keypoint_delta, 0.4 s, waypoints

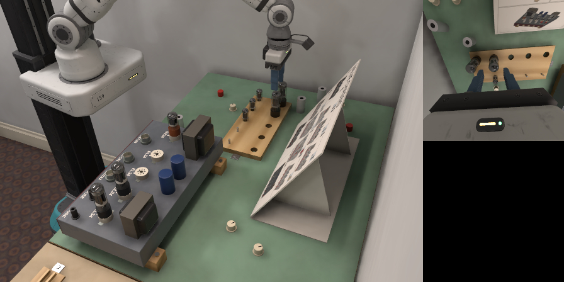R 169 654 1096, 0 100 1, -42 1 -91, 44. Base. Camera 795, -3 62 78, 100 6 0

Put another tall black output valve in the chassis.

R500590500499500500500500500
